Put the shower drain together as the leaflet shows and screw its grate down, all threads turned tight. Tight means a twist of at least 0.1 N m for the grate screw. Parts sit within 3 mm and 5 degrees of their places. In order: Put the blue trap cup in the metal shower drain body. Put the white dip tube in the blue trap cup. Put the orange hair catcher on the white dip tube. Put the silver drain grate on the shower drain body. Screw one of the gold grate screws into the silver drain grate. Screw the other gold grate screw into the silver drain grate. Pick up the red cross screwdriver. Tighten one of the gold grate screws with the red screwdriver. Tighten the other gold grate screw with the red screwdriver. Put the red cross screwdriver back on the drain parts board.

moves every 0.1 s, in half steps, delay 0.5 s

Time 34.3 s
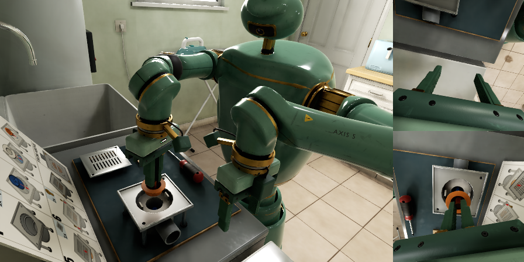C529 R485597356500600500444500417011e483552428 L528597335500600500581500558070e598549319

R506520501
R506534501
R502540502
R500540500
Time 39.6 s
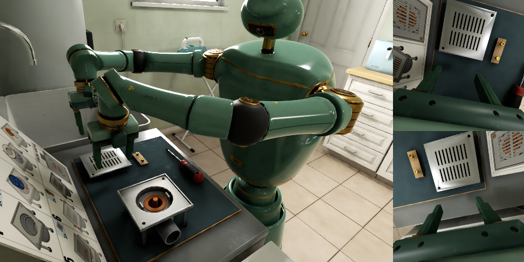C529 R427607424511598484418500442070e446567499 L453607388489598515582500558070e528556357

hold
R504520496 L497518508
R505540490 L493538515502498500500
R505552486 L491548517
R505550488 L493548515
R505546492 L495544512
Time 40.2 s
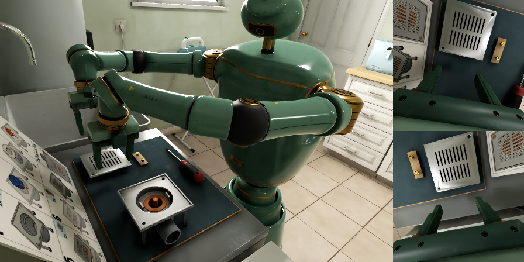C529 R428607423511598484419500442070e446567499 L453607388489598515582500558070e528556357

R505536494 L497536508
R505520494 L497520508
R507506491 L495506508
R509498491 L495498510
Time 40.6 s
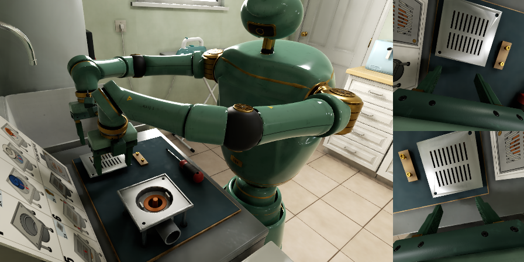C529 R428617421511598485418500442070e447572497 L451616391489598516581499559070e526561359

R509498491 L495498510
L495498510
hold
R507498491
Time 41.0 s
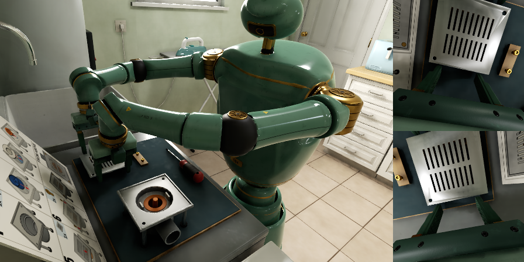C529 R429622419511598485418500442070e447575496 L450621393489598516581500559070e525565361

hold
R507494491 L497494510
R507472491 L495472510
R509442493 L497442510
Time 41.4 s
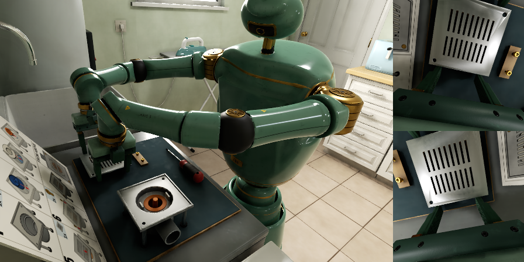C529 R430622419510598485418500443070e447575495 L450621393490598515581500558070e525564363

R511418493 L499416512
R515408489 L503406508e504444500
R526412476498500498500 L513410493
R541424458 L528422478
R557448439 L547446458
